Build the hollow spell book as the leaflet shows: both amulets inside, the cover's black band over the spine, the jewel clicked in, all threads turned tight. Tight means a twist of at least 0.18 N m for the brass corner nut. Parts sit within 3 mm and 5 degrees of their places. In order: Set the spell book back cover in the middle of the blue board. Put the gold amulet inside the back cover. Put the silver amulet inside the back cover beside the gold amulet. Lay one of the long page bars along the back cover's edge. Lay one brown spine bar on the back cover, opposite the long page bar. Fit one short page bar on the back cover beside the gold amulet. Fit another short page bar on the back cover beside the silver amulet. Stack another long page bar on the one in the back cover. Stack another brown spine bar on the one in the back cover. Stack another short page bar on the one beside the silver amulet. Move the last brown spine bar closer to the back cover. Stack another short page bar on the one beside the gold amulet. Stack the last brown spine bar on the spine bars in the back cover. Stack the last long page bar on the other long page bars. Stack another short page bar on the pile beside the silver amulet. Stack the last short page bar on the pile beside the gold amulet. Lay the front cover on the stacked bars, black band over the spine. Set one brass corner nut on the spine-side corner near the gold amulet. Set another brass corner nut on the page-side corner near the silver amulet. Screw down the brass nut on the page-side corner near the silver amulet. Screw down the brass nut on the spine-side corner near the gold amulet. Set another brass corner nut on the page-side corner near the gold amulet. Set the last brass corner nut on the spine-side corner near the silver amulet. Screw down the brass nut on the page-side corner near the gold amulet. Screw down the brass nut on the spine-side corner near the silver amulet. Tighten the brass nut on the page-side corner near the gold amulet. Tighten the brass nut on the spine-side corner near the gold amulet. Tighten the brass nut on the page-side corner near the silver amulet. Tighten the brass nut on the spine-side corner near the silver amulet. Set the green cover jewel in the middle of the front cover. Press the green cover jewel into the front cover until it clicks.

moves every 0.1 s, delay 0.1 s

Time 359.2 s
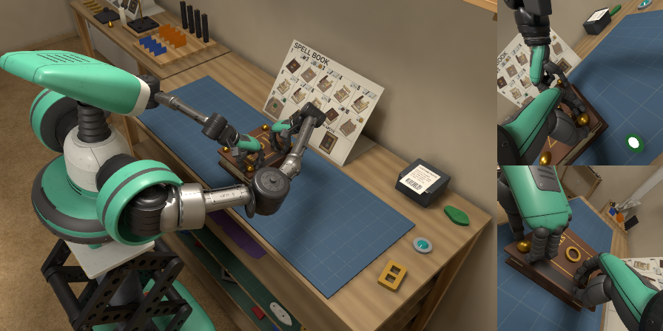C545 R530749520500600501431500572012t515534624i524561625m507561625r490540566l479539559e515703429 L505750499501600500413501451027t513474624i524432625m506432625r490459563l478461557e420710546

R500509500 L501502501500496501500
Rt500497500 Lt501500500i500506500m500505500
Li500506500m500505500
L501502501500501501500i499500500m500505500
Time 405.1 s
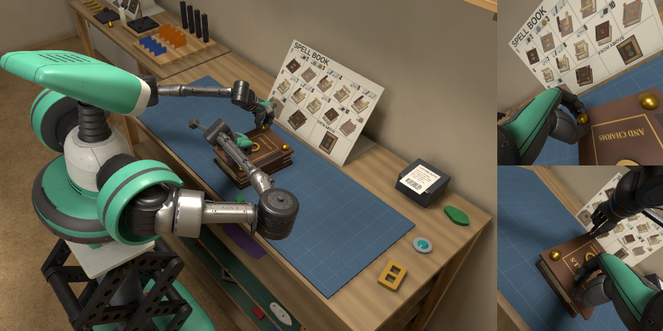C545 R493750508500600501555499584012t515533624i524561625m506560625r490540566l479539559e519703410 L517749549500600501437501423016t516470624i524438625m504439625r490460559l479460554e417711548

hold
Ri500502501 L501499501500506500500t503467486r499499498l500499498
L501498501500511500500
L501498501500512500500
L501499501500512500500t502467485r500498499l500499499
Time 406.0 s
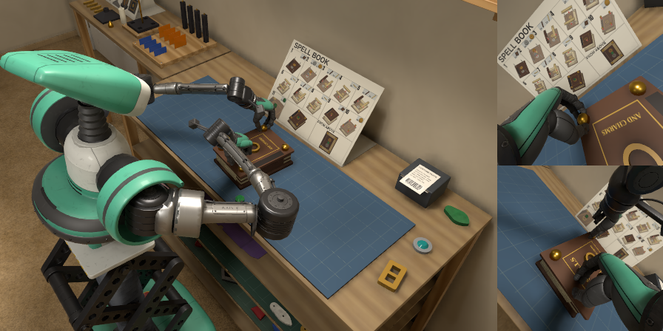C545 R493750508500600501555499584012t515533624i523561625m506560625r490540566l479539559e519703410 L517749549500600501421501439016t516470624i524438625m504439625r490457556l478458551e413711550

L501498501500513500500
L500498501500512500500
L500498501500512500500
L501498501500512500500
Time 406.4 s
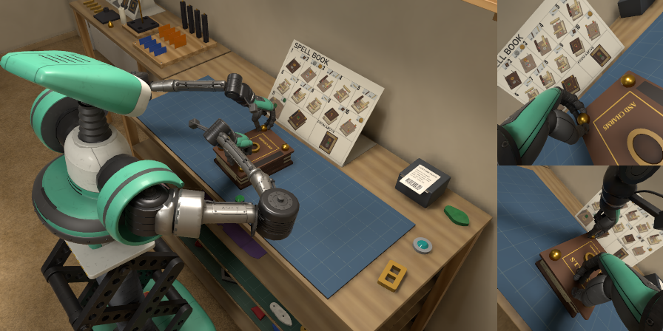C545 R493749508500600501555499584012t516534625i524560626m507561625r490540566l479539559e520703410 L517749550501600501410501457016t516470624i524438625m504439625r490457556l478458551e411710552

Rt500499500m500501501 L501498501500512500500
Rm499501501 L500498501499512500500
L500498501499512500500
L501498501500512500500
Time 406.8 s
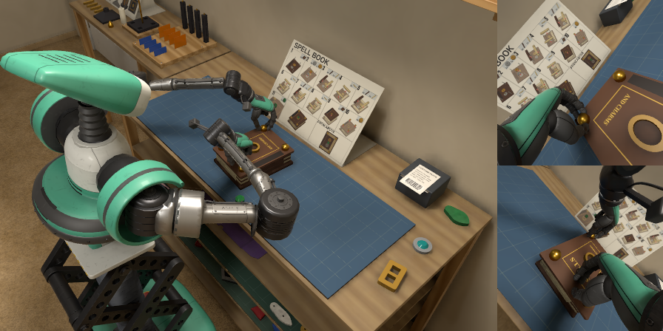C545 R493749508500600501555499584012t516534625i524560626m507561625r490540566l479539559e520703410 L517749550501600501404501474016t516470624i524438625m504439625r490457556l478458551e409711553

L500498500500512500500
Rt499499500i500502500 L500498500500512500500
L501499500500512500500
L501499500500512500500t501467485i497518493
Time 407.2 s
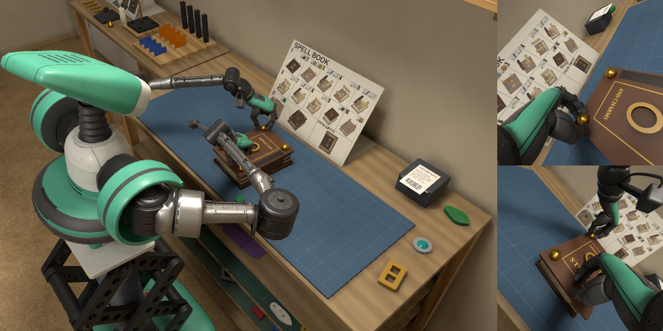C545 R493749508500600501555499584012t515533625i524560626m506560625r490540566l479539559e520703410 L517749550501600501400501491016t516469624i524438625m504439625r490457556l478458551e408711553

L500498500500512500500
L500498500499513500500
L500499500499513501500
Rm501501501 L500499500500512501500t497468486m501514494
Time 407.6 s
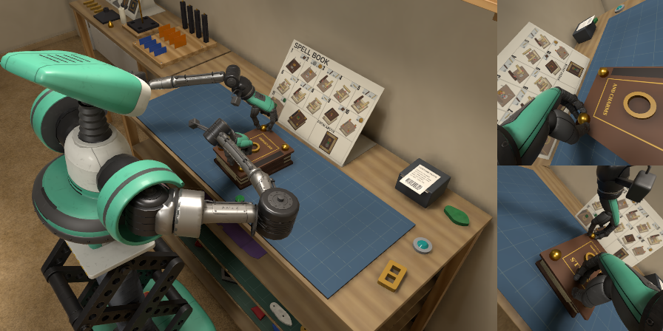C545 R493749508500600500555500584012t515533624i524560625m506560625r490540566l479539559e520703410 L517749550502600500400501509016t518469624i524437625m504440625r490457556l478458551e409711553

L500499500500509500500
L500499500500506500500
L500499500500505500500
L500499500500505500500
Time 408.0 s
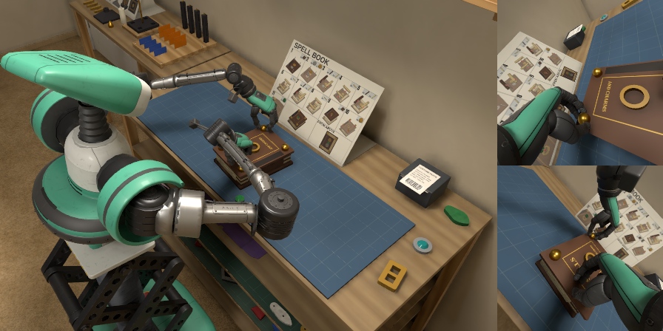C545 R493750508500600500555500584012t515533624i524560625m506560625r490540566l479539559e520703410 L517749550501600500402501521016t519469624i524437626m505440625r490457556l478458551e411711552

L500499499500504500500
Rm500502501 L500499499500504500500t497468486i497520492m500512494
L500498499500505500500
L500498499500505501500
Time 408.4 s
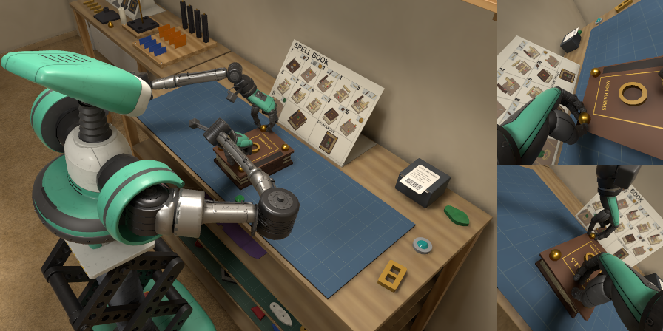C545 R493750508500600500555500584012t515533624i524560625m506560625r490540566l479539559e520703410 L517749550502600500404502528015t514469624i524437626m505441625r490457556l478458551e411711551

Rt499500500i501502501 L499499499500504501500
L499499498500504500500t505470487i495521492
Rm500503501 L499500497499505501500t513473488i495520493m500513494
L498501499500505501500t513483493
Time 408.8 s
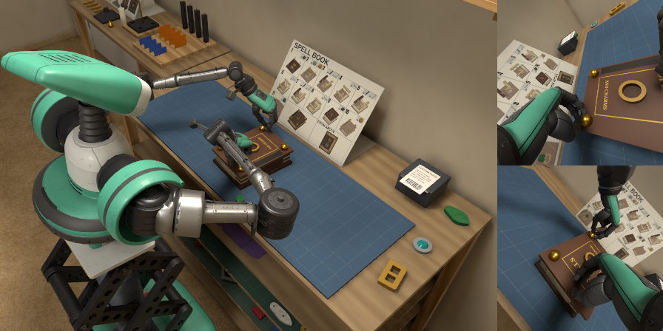C545 R493750508500600500555500584012t515532624i524559625m506560625r490540566l479539559e520703411 L517748550502600500406502533000t505453617i523444624m505444623r490457556l478458551e412711551

Ri500503501 L497503501500508501500t510486494
Rm500502501 L498504503500510501500t508487494i499511496m499516492
L498504503500512501500t508486494m499517492
L498504502500512501500t508486493i499512495
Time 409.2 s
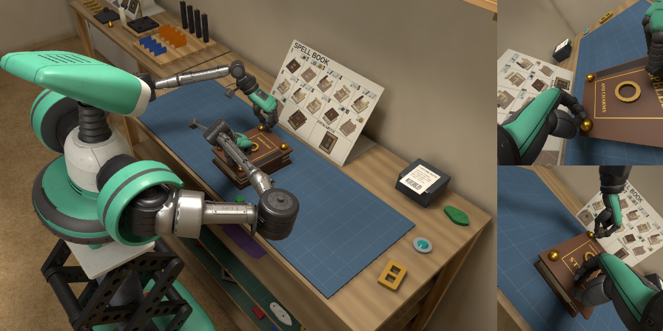C545 R493750508500600500555500584012t515533624i524560625m506561625r490540566l479539559e519703410 L518748549502600500410502544000t511448617i522449623m507442625r490457556l478458551e415710550

L497504503500512501500t507485492i498512495m496518491
L497504503500512501500t506484492i497512495m495519491
L498504504500512501500
L498505504501512501500i497513494m496519490
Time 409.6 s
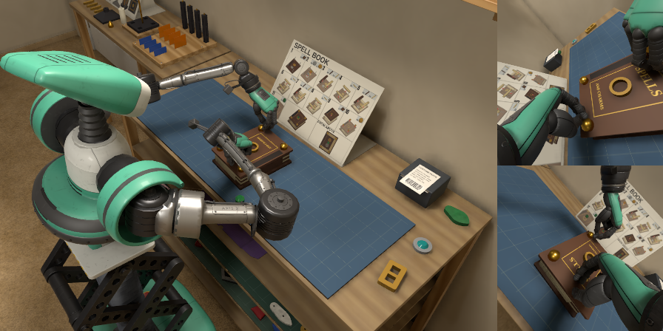C545 R493750508500600501555500584012t515533624i524560625m506561625r490540566l479539559e520703410 L518748549503600499418502558000t513448618i523450623m510443626r490457556l478458551e419709547

L497505504501512501500t507483490m502518490
L497505504501512502500t504485491
L498504505500511502500t501486492i493511496m498513493
L498504505500507501500t501486492i493512495
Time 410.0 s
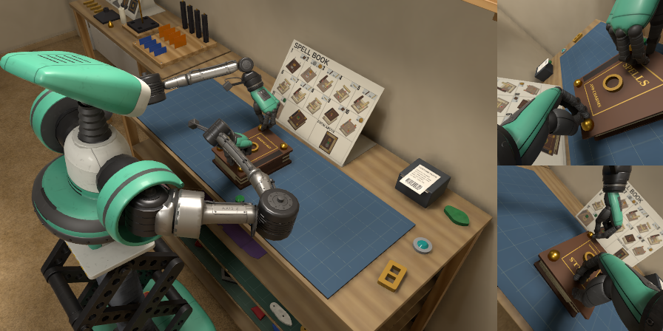C545 R493749508500600501555500584012t515533624i524560625m506561625r490540566l479539559e519703410 L518748548502600499432502573000t518445618i527451623m507450623r490457556l478458551e424707544

Rm500501501
Lt502485491i493515493m498513492
L501501502500500500500i492513494
Li492513494
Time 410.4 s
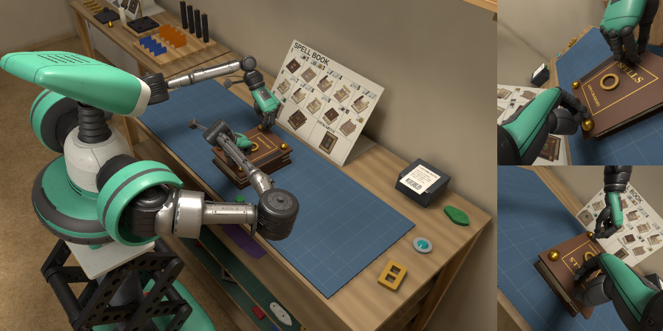C545 R493749508500600501555499584012t515533624i524560625m506561625r490540566l479539559e519703410 L518747548502600499437502577000t518444618i527451624m506451623r490457556l478458551e426705542

Lt501486491i495515494m498512494
Ri500503501m501501501 L499502502t502486490m498511495
hold
L501501501500500500500t502487490i500515495m498510496
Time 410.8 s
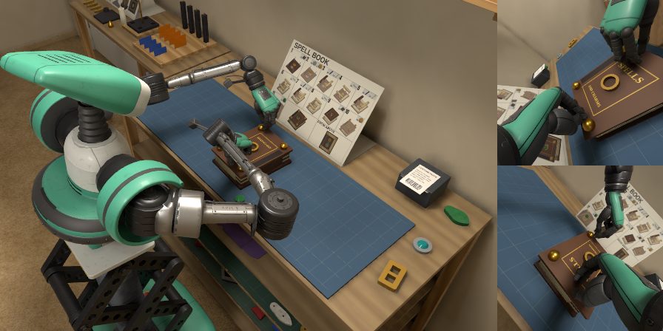C545 R493749508500600501555500584012t515533624i524560625m506561625r490540566l479539559e520703410 L518747548503600499437503577000t515445618i521449625m506453623r490457556l478458551e426705542

Lt500493494i501509497m497504500r500499498l500499499
Lt498499497i501504499m497495505l500499498
Rt501500500 Lt495506501i499498501m497492507r500499498
Lt497511503i500497501m499490507r499500500l500501500
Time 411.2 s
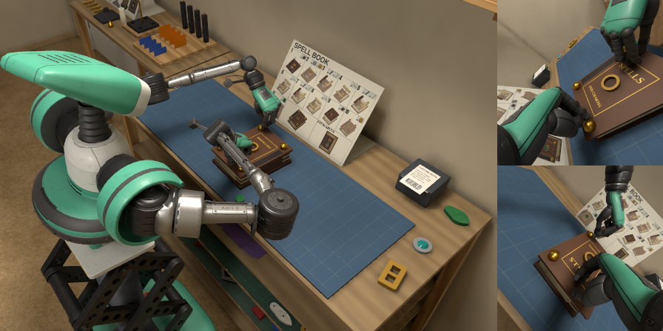C545 R493749508500600501555500584012t514533624i524560625m507560625r490540566l479539559e520703410 L518747548503600499437503578000t515447617i526452625m504459621r490456554l478457550e427705542

Rm500501501 Lt497510503m499492505r500501503l501501503
Rt501500501 Lt497510502i501498500l501501503
Rm499501502 L500502501500499501500t497514503i502493501m500491502r500501503
L500502501500498501500t497521503i501484503m500482502r500501505l501503505
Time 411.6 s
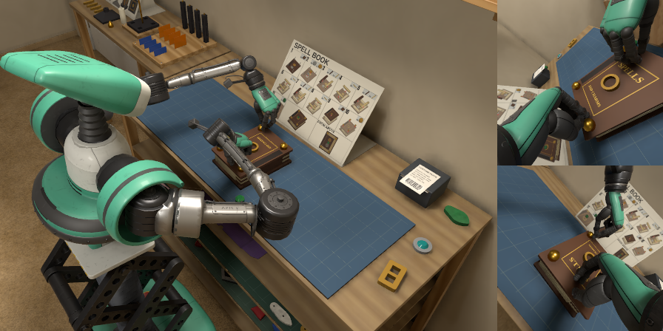C545 R493749508500600501555500584012t515533624i523560625m507560625r490540566l479539559e520703410 L518747548503600499437503577000t515452618i526449626m503452626r490457556l478458551e426705542

R501507499m499501501 L499502502500498500500t498524504i502480504m499479502r500502508l501503506
L499503503500498500500t500524505i501483503m500486500l501502506
Rt501499500 L499505504500498501500t501524506i500490499m501493498r500501504l500500504
L498505504500498501500t503525507i498496498m502499498r500500502
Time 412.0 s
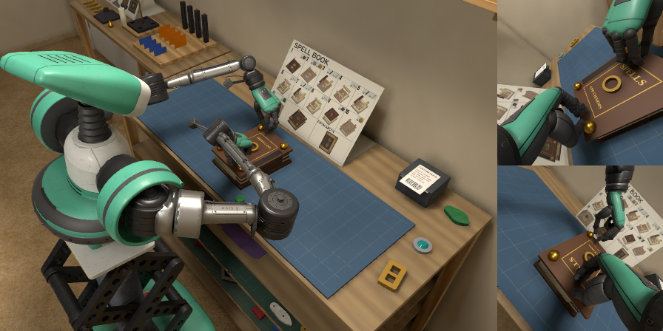C545 R493749508500600500554500584012t515534625i523561626m506560626r490540566l479539559e520703411 L518746548503600499435503576012t513461617i527435629m503433629r490459563l479461557e426706543

L497506504500497501500t504525507
Rt501499500m500501501 L497506505500493501500t505523507i498500499m502500500r500500501
L496507506500485502500t507521506i499501499m501500499
Ri500501500 L496507505500477502500t508521505i499501499m501500499
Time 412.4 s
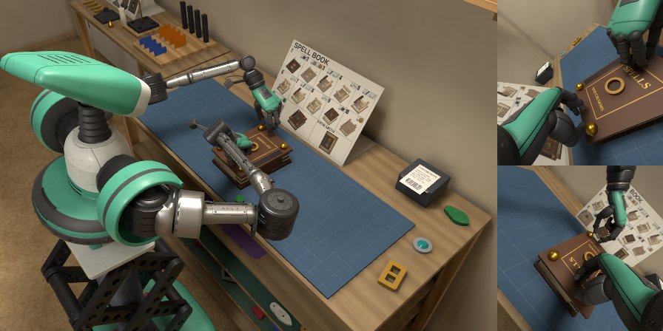C545 R493749508500600501554499584012t515534625i524561626m506560626r490540566l479539559e520703410 L519745547503600499431503572021t513466620i525429627m505430627r490459566l479461559e424706544

Rm501501500 L495507505499472502500t509522505
Rt500499499 L495507504499469501500t511522505i499500499
Rm501502501 L497506502499468501500t505512502
L501498500499469500500t496494499e483498510
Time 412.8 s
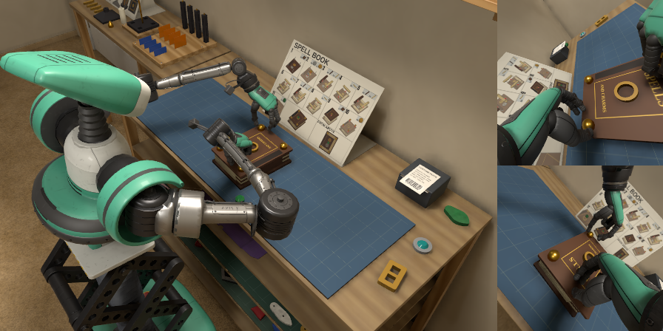C545 R493749508500600500555500584012t515533624i524561625m506560625r490540566l479539559e520703411 L517747549501600500409501541039t521485626i524430626m506430626r490459566l479461559e414711550

Ri501501501 L501497500500470500500t493490499
Rt500501500m500503501 L500497501500469500500t494491499
Rt500501501 L500497501500469500500
Rm500503501 L500498501500469500500t499498499
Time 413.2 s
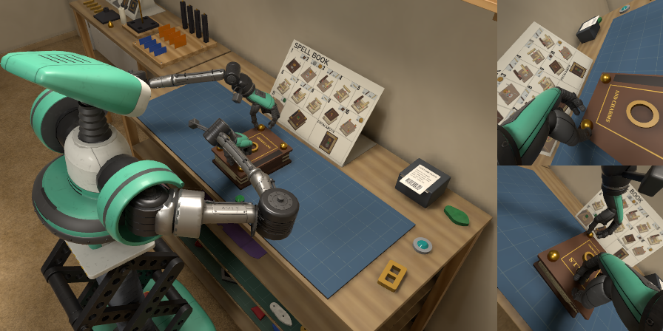C545 R493750508500600501555500584012t515532624i524560625m507559625r490540566l479539559e520703410 L517746549501600500400501503034t517479625i524430625m506430626r490459566l479461559e409710553

Ri500502501 L500498500500469501500
L501498500500469501500
Rm500502501 L501498501500470500500
L501499501500473500500
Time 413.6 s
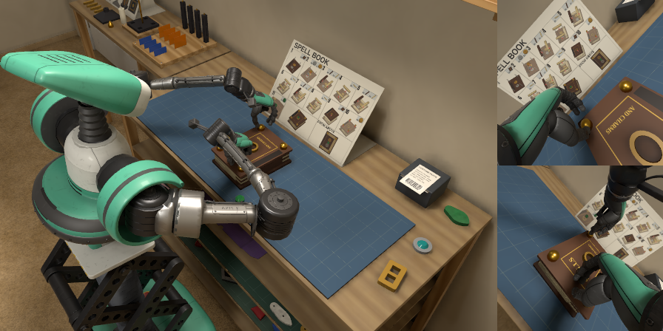C545 R493749508500600501555500584012t515534625i524560626m507561625r490540566l479539559e520703410 L517745550500600500412500453031t515476624i524430625m506430626r490459566l479461559e412710552

L500499501500478501500
L500500500500483501500
L501500500500489500500
L501500501500494500500
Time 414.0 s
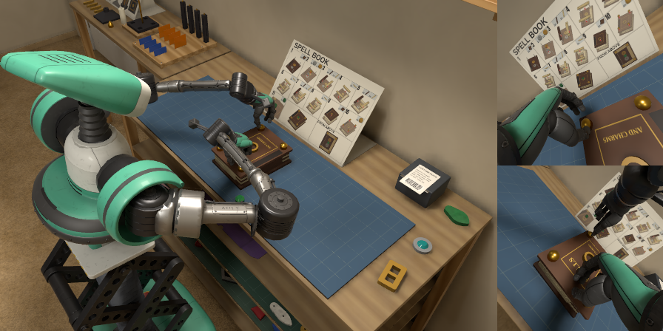C545 R493749508500600501555500584012t515534625i524560626m506561625r490540566l479539559e520703410 L517744550500600500433500426031t515476624i524430625m506430626r490459566l479461559e417710549

Ri500503500 L501500500500497501500
hold
Rt500499499
Rm500501501 L500500501
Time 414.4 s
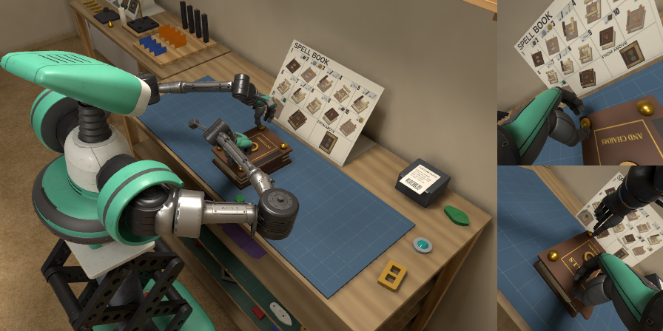C545 R493749508500600500555500584012t515534625i524561625m506561625r490540566l479539559e520703410 L517744550499600500438500422031t515476624i524430625m506430626r490459566l479461559e418709548

hold
Ri501502501
R500507498t500500501i501502501m500501501
hold
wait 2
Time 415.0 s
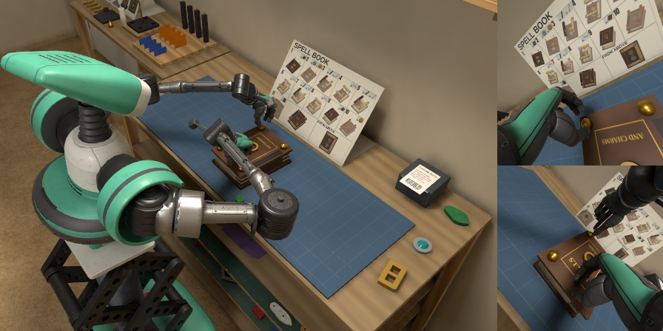C545 R493750508500600501555499584013t515533624i524560625m506560625r490540566l479539559e520703410 L517744550499600500437500422031t515476624i524430625m506430626r490459566l479461559e418709548

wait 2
L501502501e499497501
hold
Rm499500501
L500501500500500500500
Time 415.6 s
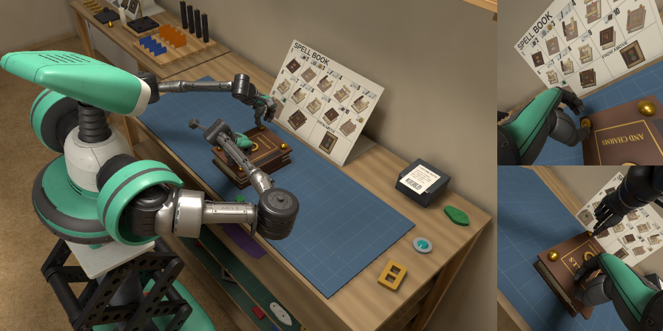C545 R493750508500600500555500584012t515534624i524560625m506561625r490540566l479539559e520703410 L517744550500600500437500422031t515476624i524430625m506430626r490459566l479461559e418708548

hold
L500501500
Rm500501501 L498502500
L496504500
Ri500502501m501501501 L496507500
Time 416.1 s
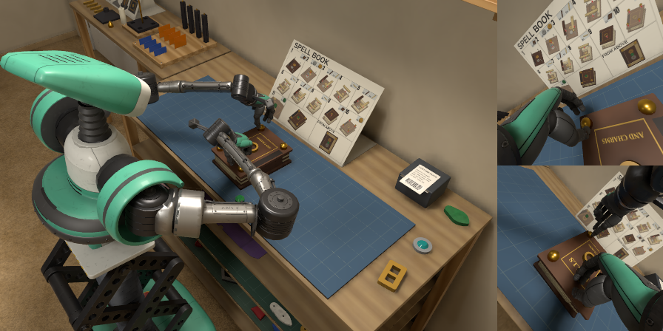C545 R493749508500600500555500584012t515533624i524560625m506560625r490540566l479539559e520703410 L516745550500600500437500422031t515476624i524430625m506430626r490459566l479461559e418709548

L497509501500501499500
L499509501
L500508501t500499500i500502500m500503499
L501505500t500496500i500505500m500506499
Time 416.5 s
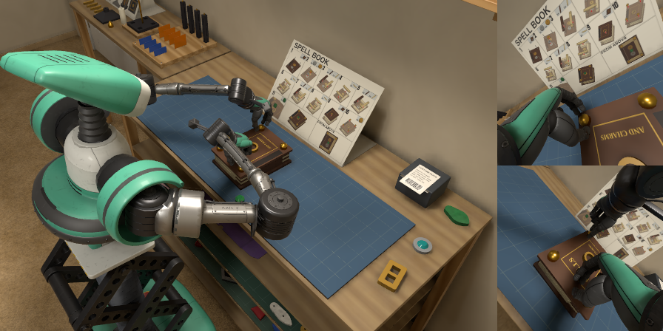C545 R493749508500600500555500584012t515533624i524560625m506560625r490540566l479539559e520703410 L515748550501600500437501423031t515476624i524430625m506430626r490459566l479461559e415711549

hold
Lt500496500i500505500m500504500
Rm500502501 Lt500496500i500505500m500504500
Lt500501500i500505500m500499500
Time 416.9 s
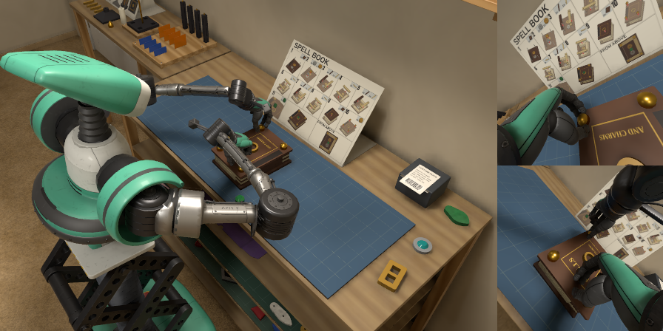C545 R493749508500600500555500584012t515533624i524560625m506560625r490540566l479539559e520703410 L515749550501600500437501423022t515472624i524436626m506436625r490459566l479461559e415711549

L500501501500501500500t500496499i500502499m500501499
Lt501483495i498507497m500508497r500500498l500500498
Lt503474491i498511496m500512496r500500497l501500497
Rm501503501 Lt502479493i498510497m500509497
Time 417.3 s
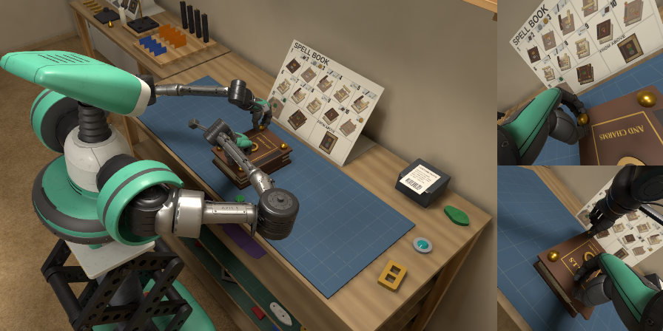C545 R493749508500600501555500584012t515533624i524560625m506560625r490540566l479539559e520703410 L515749550501600500436501423018t515470624i524438625m506437625r490459565l478461558e415711549

Lt502477492i498511496m500510496r500500497l501499497
Lr500500497
Ri501503501 L501499501500504500500l500500498
Rt501499500 L501499500500509500500r500500497l500500498
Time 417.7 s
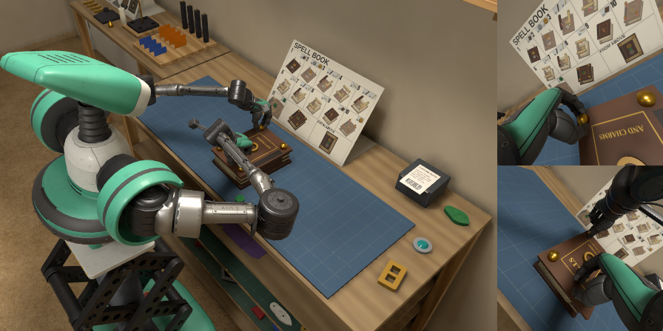C545 R493749508500600501555500584012t515534624i524560626m507560625r490540566l479539559e520703410 L515749550501600500435501424017t515470624i523438625m506437625r490459561l479460555e415711549

Rm500503501 L501499500500512500500
L501499500499512500500t501474490i498513496m499511495r500499497l500499498
L500499500499512500500t501471488i498515495m499513494l500499498
Rm499502501 L500499500500513500500t500468486i498516494m499514493r500499498
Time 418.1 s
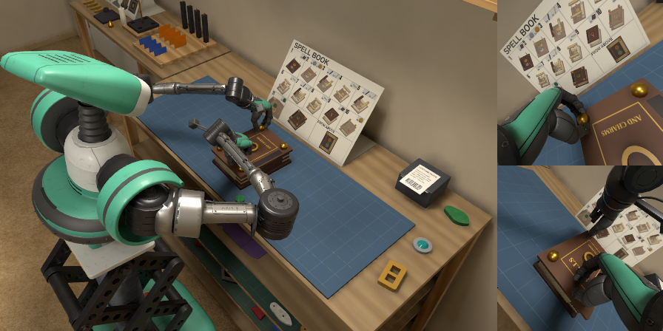C545 R493749508500600501555499584012t515533624i524560625m507561625r490540566l479539559e520703410 L515749550501600500425500434017t518470624i523438625m506438625r490459559l479460553e412712551

L501500500500513500500i498517493l500499499
L501499500500512500500t497469486r499499499l500499499
L501499500500509500500r499499499
L500499500500507500500
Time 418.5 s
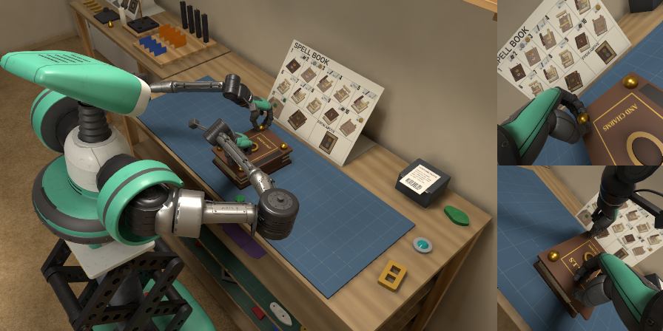C545 R493749508500600501555499584013t515533624i524560625m506561625r490540566l479539559e520703410 L515749550501600500415500448016t521469624i524437625m505439624r490458557l478459551e410712552

L500499501500505500500t495470487r500499499
Rt499500500 L500499501500504500500
Ri500504501m501501501 L500499500500504500500t493470487i497519493m501512494
L500499500500505500500
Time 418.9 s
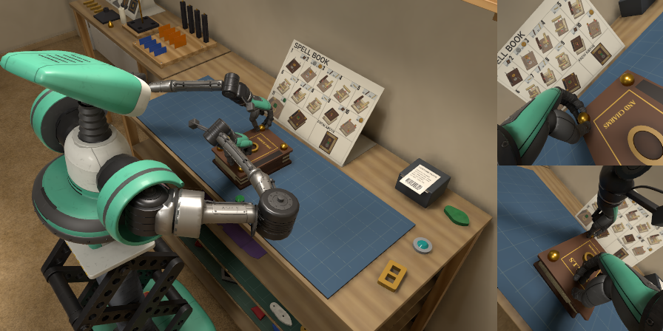C545 R493749508500600501555499584013t516533624i524560625m506561625r490540566l479539559e520703410 L515749550501600500411501455016t521468624i524436625m505439624r490457556l478458551e409712552

L501499500500505500500
L501499500500505501500
L500499499500505501500
L500499499500505500500
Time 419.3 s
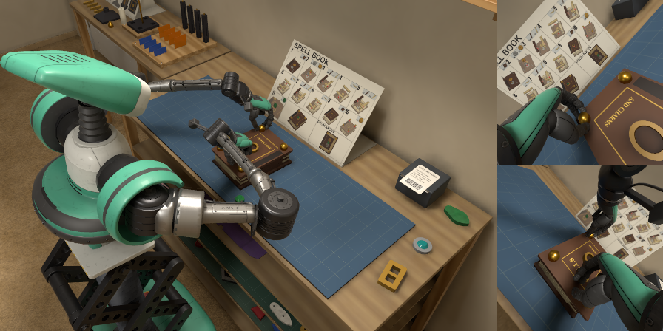C545 R493749508500600501555500584012t515533624i523560625m506560625r490540566l479539559e520703410 L515749550501600500408501461015t514468624i524436625m506440624r490457556l478458551e408712553

L500499499499505500500
L500499499499505501500
Ri501505501 L500499499500507501500e499496502
Rm500502501 L500499497500510501500t512477490i497518494
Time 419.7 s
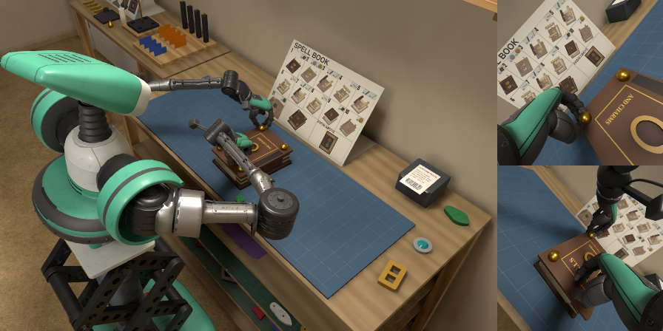C545 R493750508500600500555500584012t515533624i523560625m506560625r490540566l479539559e520703410 L515749551501600500406501467001t505456619i524437625m506443623r490457556l478458551e407712553

Rt500501500 L499500496500512501500t512486494i497520493m499511495
L499500496499513500500
R501506498 L498501495499513500500t510489496m499513495
L497503496499513501500t510488495i496517494m498515494
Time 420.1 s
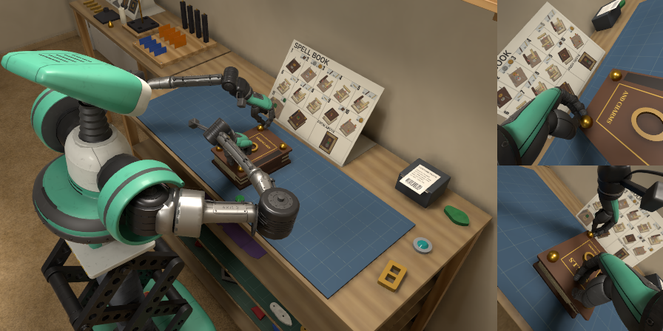C545 R493750508500600500555500584013t515533624i524560625m506560625r490540566l479539559e520703410 L516748551501600500401501484000t508447616i524444624m507442624r490457556l478458551e407711554

Rt500501500i501505501 L497505499500512501500m498517493
L496506501500512501500t509488494i497513494m498518491
L496506503500512502500t509487494i498513495m499519491
R501507499 L496506503500512502500t508486493i498513494
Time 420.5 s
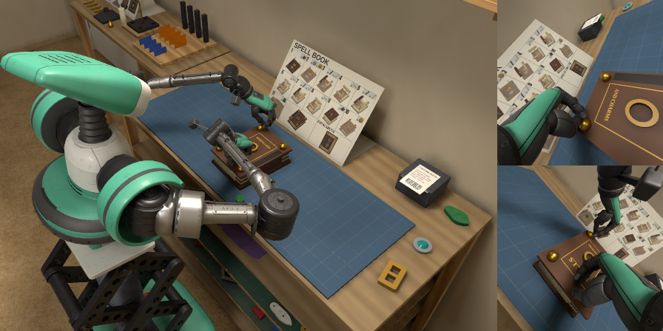C545 R493749508500600500554500584013t515534624i524561625m507561625r490540566l479539559e520703410 L516747549502600500400502502000t511446617i522448623m510442625r490457556l478458551e407711554

Ri501503501 L496506503500512502500
L496507503500512502500i498513494m502519490
Ri500503501 L496506503500512501500
L496506503500512501500i498515494
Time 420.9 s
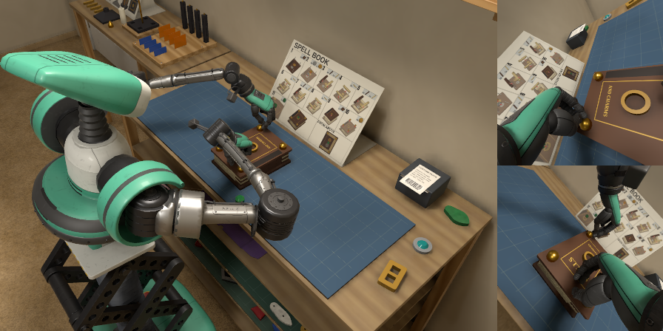C545 R493750508500600500555500584012t515534624i524561625m507561625r490540566l479539559e520703410 L516747549502600500402502520000t514444617i522448624m503448624r490457556l478458551e409711553

Rt499500500i500502501 L496506503499511502500t501515507i501496501m502497501r500503510l501503509
Lt500513506i500499500m502500500
Lt501500501i498506498m501506497r500501506l501501505
Rt500499500i500501501m500501501 Lt503485492i496514494m500513493r500499498l500499498
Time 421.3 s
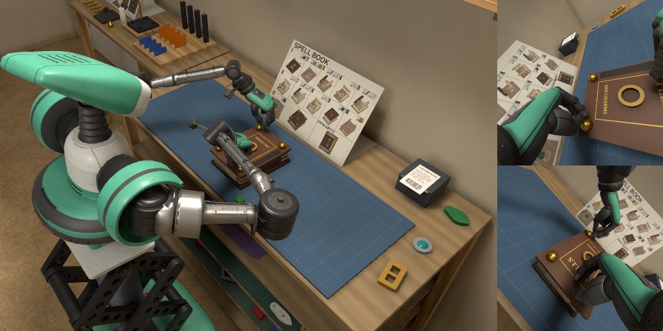C545 R493750508500600500555500584013t515534624i524562626m506561625r490540566l479539559e520703410 L515747550501600499405502531000t516449620i524445625m506446624r490460565l479461559e410711552

Rm500500501 Lt503481489i496515493m499514493r500500497l501500497
Ri500499500 L502498500500500499500m498510494r500500497l500500498
L502496500500500499500t503488493m499505498r500500497l500500498
Rm500501500 Ll500500498
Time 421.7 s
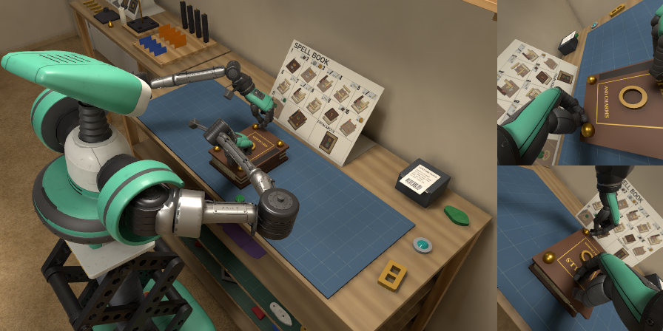C545 R493750508500600500555500584012t515533624i524560626m506560625r490540566l479539559e520703410 L515747550502600499405502531000t516440615i521456621m506458618r490460561l479461556e410711552

Li499506498r500499497l500499498
Li499505497m499500500r500499497l500499498
Rt501500500 Lt501495497i500503498m500497501
Lt501501501i501499499m499493502r500501500
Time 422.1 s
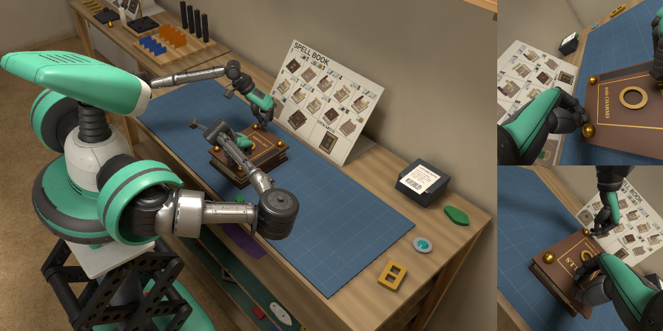C545 R493749508500600501555500584012t515533624i524560626m506560625r490540566l479539559e520703410 L515747550502600499405502531000t514439615i522455621m505459618r490459558l479460553e410711552

Rm500501501 L500500500500499500500t501519508i502488502m500484505r500500503l501502502
L500500500500498500500t498535511i503479503m499475506r500501504l500501506
L501500500500497500500t497538510i502477503m499474506r500501507
Rm500502501 Li503479504l500500504
